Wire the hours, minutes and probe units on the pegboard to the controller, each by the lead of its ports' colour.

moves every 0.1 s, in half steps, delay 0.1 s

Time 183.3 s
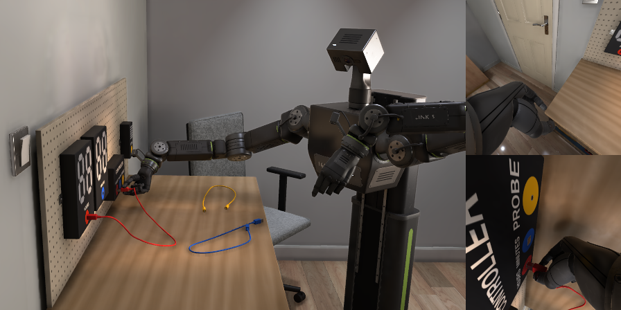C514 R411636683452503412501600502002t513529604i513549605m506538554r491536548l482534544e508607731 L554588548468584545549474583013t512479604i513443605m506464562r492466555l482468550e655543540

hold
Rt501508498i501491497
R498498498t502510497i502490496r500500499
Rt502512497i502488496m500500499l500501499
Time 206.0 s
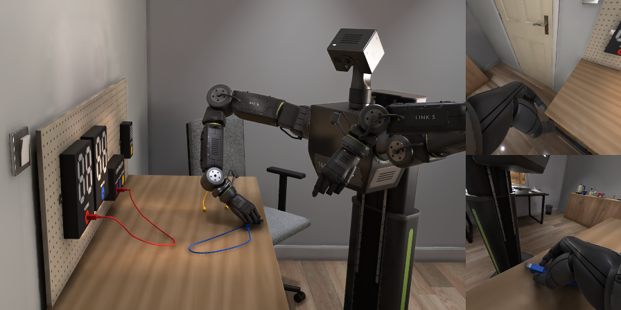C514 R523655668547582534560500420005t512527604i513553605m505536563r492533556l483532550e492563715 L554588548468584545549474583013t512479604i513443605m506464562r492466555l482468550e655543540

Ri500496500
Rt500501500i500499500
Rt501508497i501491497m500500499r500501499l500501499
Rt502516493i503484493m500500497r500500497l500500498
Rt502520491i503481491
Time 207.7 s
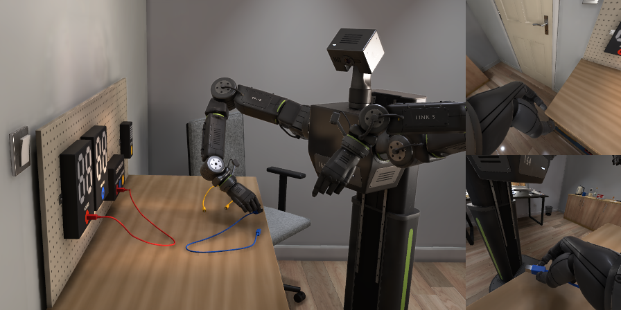C514 R523645669547581535560500420000t508531604i514550605m505537554r492534548l482533543e495557720 L554588548468584545549474583013t512479604i513443605m506464562r492466555l482468550e655543540

hold
hold
hold
R502492500502508502500
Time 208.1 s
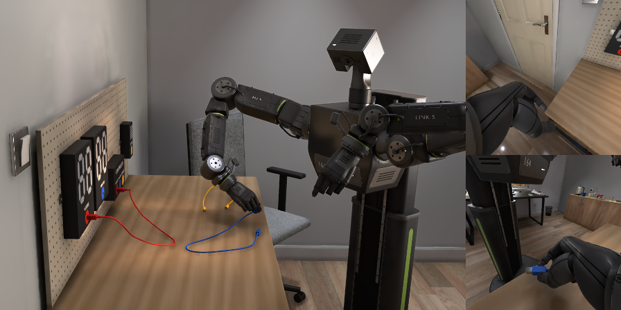C514 R523645669547581535560500420000t506531603i514549605m505538553r491535548l482534543e495557720 L554588548468584545549474583013t512479604i513443605m506464562r492466555l482468550e655543540

R500486502506518504500
R496480504510530507500e525490544
R490478507513536509500e534496560
R485478509515540509500t503510497i501490497r500501499l500501500e538502564
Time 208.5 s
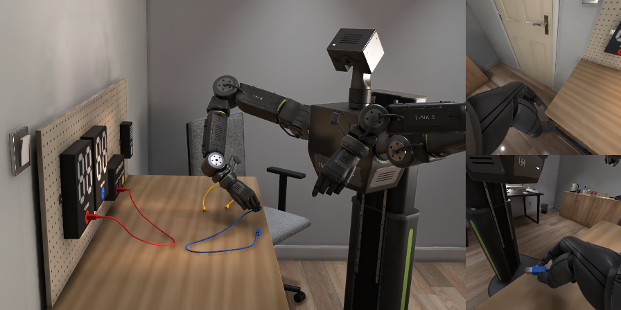C514 R523643669548581533552503415000t506531603i514549605m505538553r491535548l482534543e497555723 L554588548468584545549474583013t512479604i513443605m506464562r492466555l482468550e655543540

R481478509517542509500t503512496i502488496e537494552
R479482509518544507500t503514495i502486495e534482540
R477484511518544507500t504515494i502485493e532480532
R477486511518544505500t505517494i501484493e530482530
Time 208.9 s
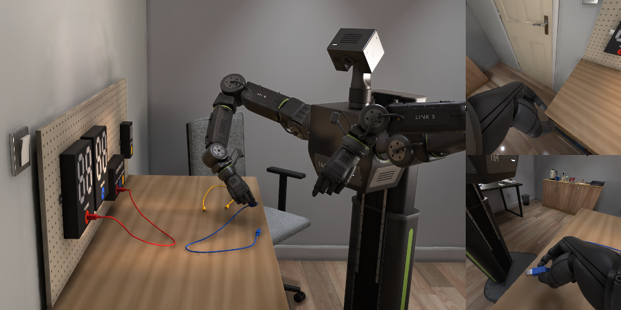C514 R520640670552581528529514405000t504532603i515548605m505538553r491536547l482535543e504554733 L554588548468584545549474583013t512479604i513443605m506464562r492466555l482468550e655543540

R475486513518542505500t506510497i500491496
R473488512518542503500t509506499i500495498
R471490514520542501500
R471490514520544499500e518470503
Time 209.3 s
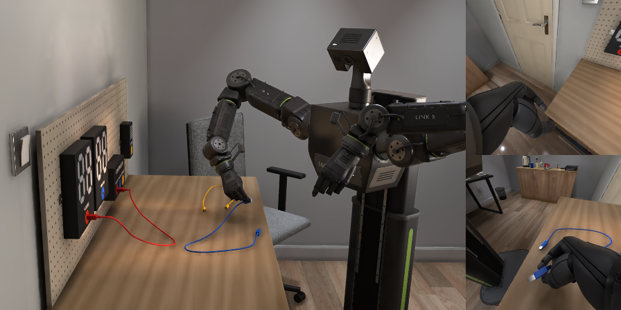C514 R516637672556580522503525403000t500533602i514546604m505538553r491536547l482535543e509550737 L554588548468584545549474583013t512479604i513443605m506464562r492466555l482468550e655543540

R471490514520544499500e518474503
R471492514518544497500e514474499
R469492514518542497500e512476499
R467492514518542495500e510482501
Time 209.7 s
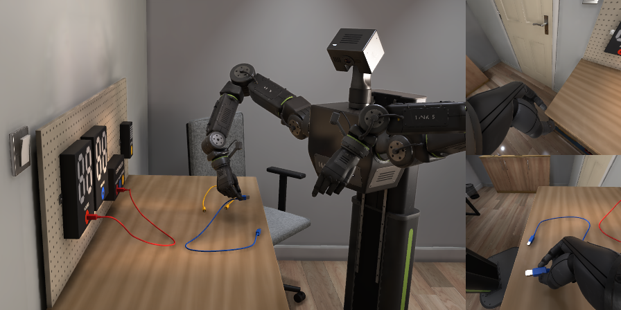C514 R510636674562577516478536409000t503531603i514548605m505538553r491536547l482535543e512545738 L554588548468584545549474583013t512479604i513443605m506464562r492466555l482468550e655543540

R467494514518542495500e510486501
R467494516516544493500e510490503
R467496516517544491500e506490500
R467494516517544491500e506494502
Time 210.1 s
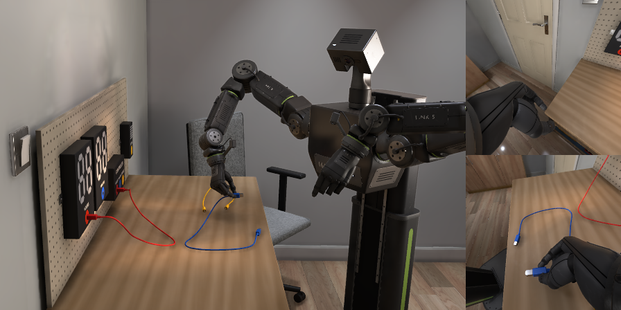C514 R505635676568573507458547422000t504531603i514548605m505538553r491536547l482535543e513543738 L554589548468584545549474583013t512479604i513443605m506464562r492466555l482468550e655543540

R467496516517542489500e504498504
R467496516515542489500
R465498516513542489500
R465498518513544487500e502502502
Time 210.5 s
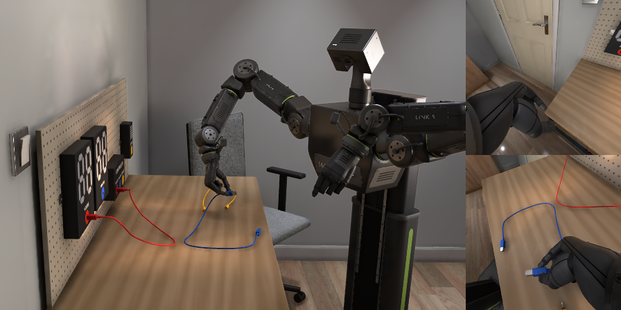C514 R499634678572569497444556438000t504531603i514548605m505538553r491536547l482535543e514542738 L554588548468584545549474583013t512479604i513443605m506464562r492466555l482468550e655543540

R465498518513544487500e502506504
R465498518511544485500e502510508
R465498518509542485500e501514510
R465498518509542485500e500514508
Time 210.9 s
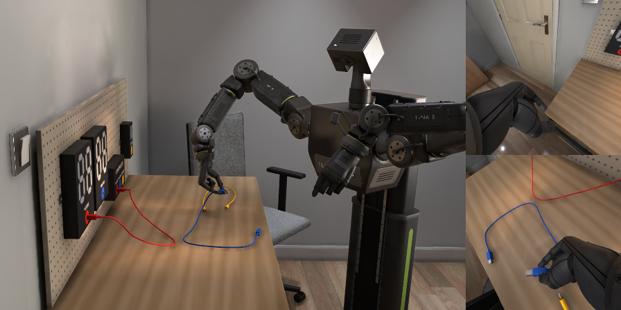C514 R492634680575563481435565462000t504531603i514548605m505538553r491536547l482535543e515543739 L554588548468584545549474583013t512479604i513443605m506464562r492466555l482468550e655543540

R463498518509542485500e499518510
R463498518507544482500e499520512
R463500518505544482500e499520512
R465500518503544482500e501524514
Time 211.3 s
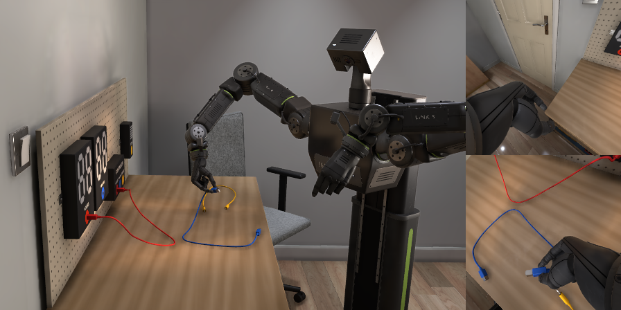C514 R486633682574558466434573480000t504531603i514548605m505538553r491536547l482535543e515546741 L554588548468584545549474583013t512479604i513443605m506464562r492466555l482468550e655543540

R465500518503542482500e501524512
R465500518501542482500e501526512
R463500518501544482500e503528514
R463500518499544482500e503528514
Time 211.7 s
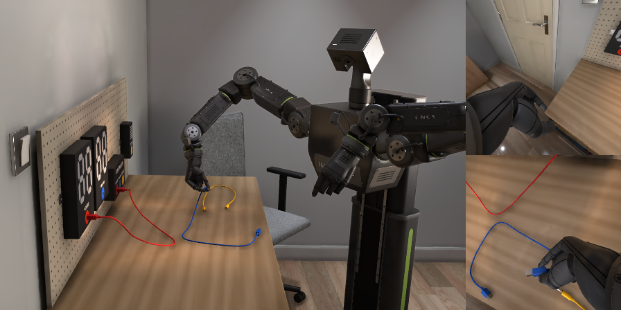C514 R479633685568550446441581500000t504531603i514548605m505538553r491536547l482535543e515550743 L554589548468584545549474583013t512479604i513443605m506464562r492466555l482468550e655543540

R463500518499544482500e503530514
R463500518497542484500e503532514
R463500518497544484500
R463502518495544484500
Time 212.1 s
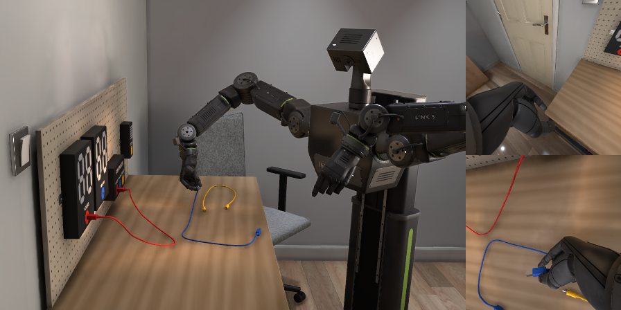C514 R471633688557542429452587514000t504531603i514548605m505538553r491536547l482535543e515555746 L554588548468584545549474583013t512479604i513443605m506464562r492466555l482468550e655543540

R463502518493544484500e501530510
R461502516491542483500e501532510
R461502516491544483500e502528508
R461502516491544485500e502522506
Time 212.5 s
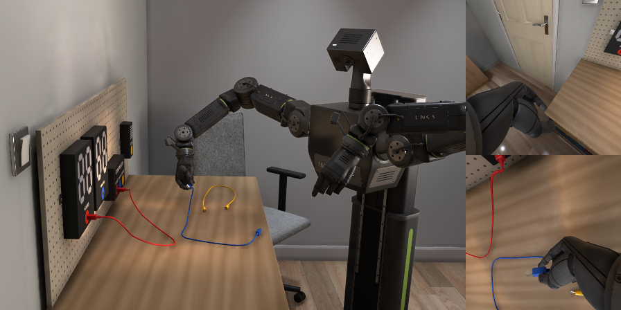C514 R465633690542535417464591520000t504531603i514548605m505538553r491536547l482535543e516560747 L554588548468584545549474583013t512479604i513443605m506464562r492466555l482468550e655543540

R461502516491544485500t505511497i501491497e504526508
R461502514489544487500t505509498i501493498
R459502514487544487500t505510497i501492497
R459504516487544489500t505512496i502489496
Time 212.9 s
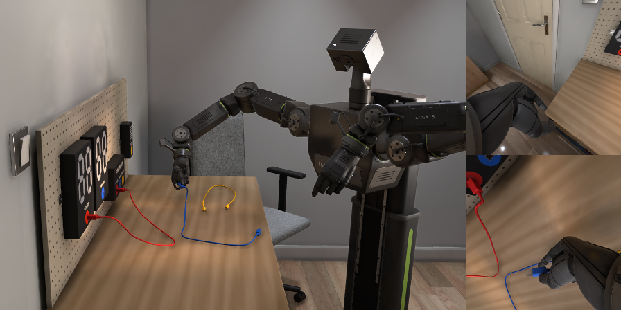C514 R456634692519526405481596522000t504531603i513548605m505538553r491536547l482535543e516564749 L554588548468584545549474583013t512479604i513443605m506464562r492466555l482468550e655543540

R459502516487544489500t505514495i502487495
R457502513485544491500t506516495i503486494
R455502513485544491500t506517494i503484493
R455504513485544491500t507518493i502483492
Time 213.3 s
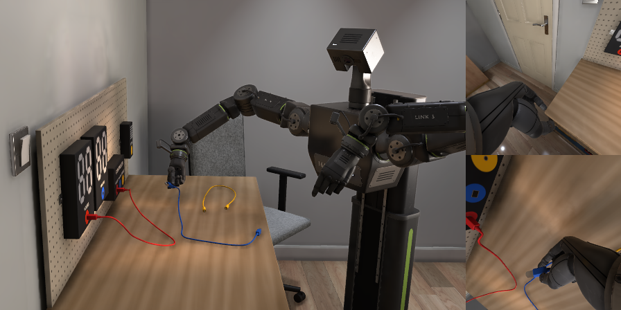C514 R447634695495517402493598517000t502532602i514547605m505538553r491536547l482535543e516566749 L554588548468584545549474583013t512479604i513443605m506464562r492466555l482468550e655543540

R453504513484544493500i500486494
R451504511482544495500t513512496i498487494
R449504509482542497500t513507499i497491496
R453502509484538497500
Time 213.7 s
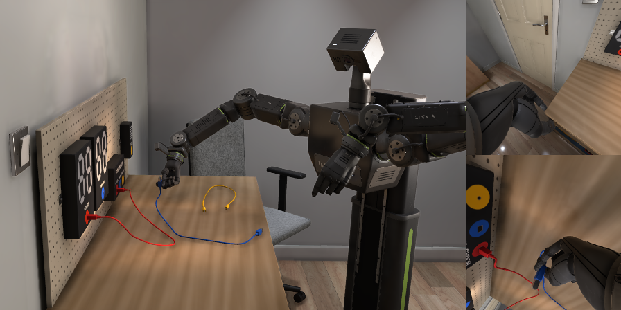C514 R439635697473510404501600510000t501544597i520539602m505538553r491536547l482535543e516570749 L554588548468584545549474583013t512479604i513443605m506464562r492466555l482468550e655543540

R459504508488532497500t516510498i501490494
R464502506490528499500
R460504504492524500500
R448502505492520500500t516505501i500496499e483542485
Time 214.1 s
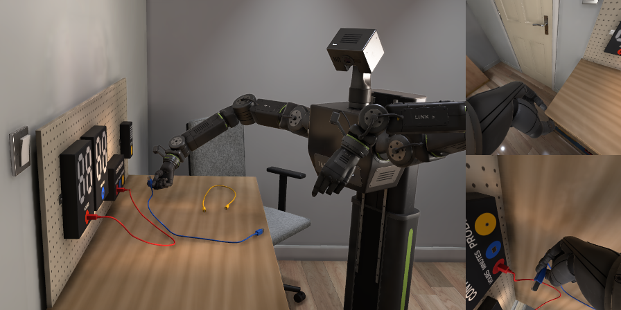C514 R429636699451501413504600499000t497542598i516537601m505538553r491536547l482535543e515575749 L554588548468584545549474583013t512479604i513443605m506464562r492466555l482468550e655543540

R450504505494514500500t516500503i499501501e477540481
R466500504t516502502i499499500e481522485
Rt516506500i500494497e489504491
Rt516505501i500495498
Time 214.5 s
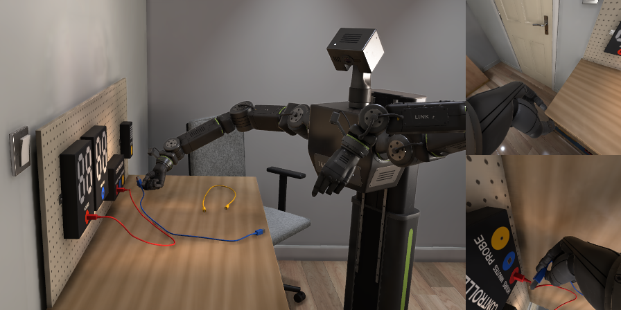C514 R421636699444498417504600495000t497540600i516540603m505538553r491536547l482535543e513581746 L554588548468584545549474583013t512479604i513443605m506464562r492466555l482468550e655543540

R504498500t516503501i500498499
hold
Ri500498499
R494500500
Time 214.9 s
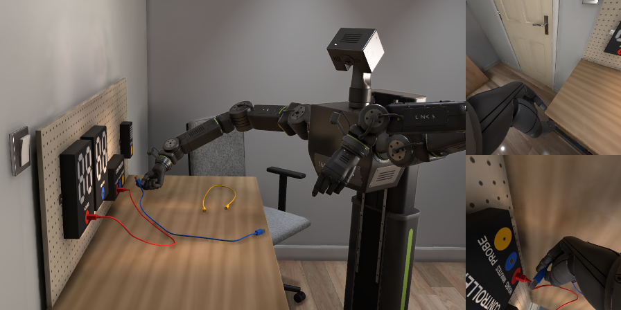C514 R420636700443498418504600495000t497538600i515540603m505538553r491536547l482535543e512581746 L554588548468584545549474583013t512479604i513443605m506464562r492466555l482468550e655543540

R480500501
R472500500
R474500500
R482500501t516505501i500497499
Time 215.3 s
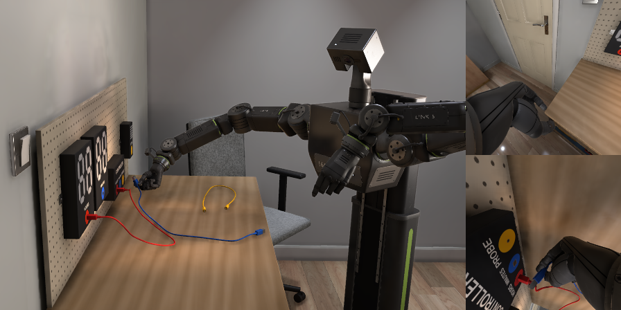C514 R417636700443498418504600495000t497538600i515540603m505538553r491536547l482535543e510583744 L554588548468584545549474583013t512479604i513443605m506464562r492466555l482468550e655543540

R492498502t516504501
hold
hold
R502498500i500498499
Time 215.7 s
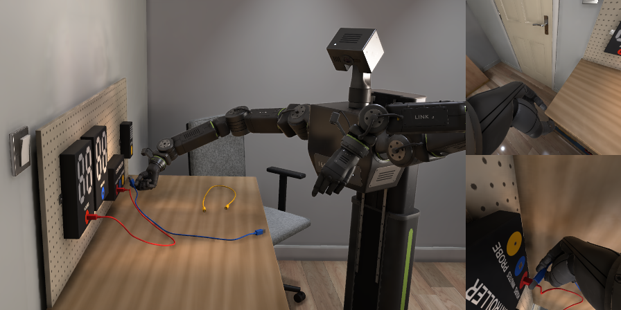C514 R415637700443498418504600495000t497538600i515539603m505538553r491536547l482535543e509585742 L554588548468584545549474583013t512479604i513443605m506464562r492466555l482468550e655543540

hold
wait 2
R514498499506498500500
R524496499512494499500
R530496502522488497500
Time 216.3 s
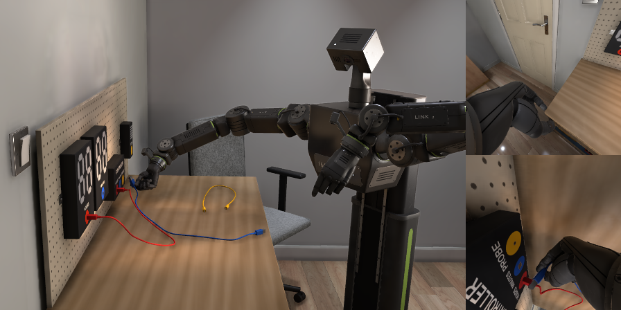C514 R415637700443499418504600496000t497538600i515539603m505538553r491536547l482535543e509585742 L554588548468584545549474583013t512479604i513443605m506464562r492466555l482468550e655543540

R530494500530482498500
R528494500538478498500
R526494498540478498500
R522494499542478499500
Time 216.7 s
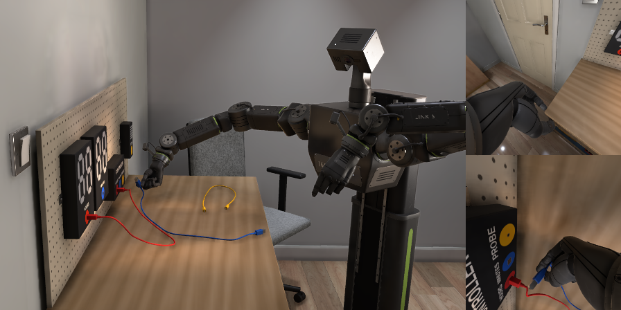C514 R421637699453516413505599516000t497538600i515539603m505538553r491536547l482535543e511581745 L554588548468584545549474583013t512479604i513443605m506464562r492466555l482468550e655543540

R520496499542478501500
R520496497542478503500
R520496497540478502500
R520496495540478504500
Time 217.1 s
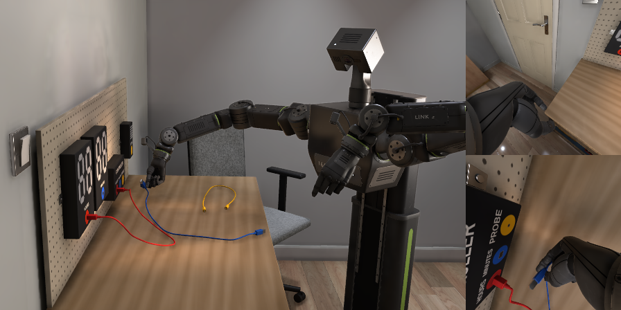C514 R424637699463535414501593537000t497538600i515539603m505538553r491536547l482535543e511579745 L554588548468584545549474583013t512479604i513443605m506464562r492466555l482468550e655543540

R520498495540478504500
R518498495540476506500
R518498495540476506500
R518500495540476508500
